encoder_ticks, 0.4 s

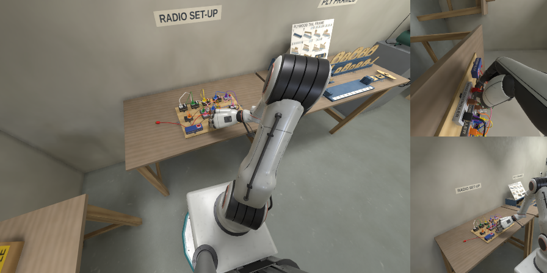R joints 34 25 123 -82 -80 0, 579 -61 52, 74 19 -65, -15 98 12, 0, tips 20 53 175, 23 84 178, 9 64 89, -14 60 80, -31 59 72. Torso joints 508. Base. Camera 10 138 715, 57 -14 -81, -25 -97 0
2430,2338,3444,1119,1136,2053,0,20,53,175,23,84,178,9,64,89,-14,60,80,-31,59,72,508,0,0,2048

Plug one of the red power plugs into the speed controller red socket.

2423,2341,3437,1099,1147,2057,0,26,89,161,30,45,159,9,63,90,-14,61,79,-31,59,72,507,0,0,2048
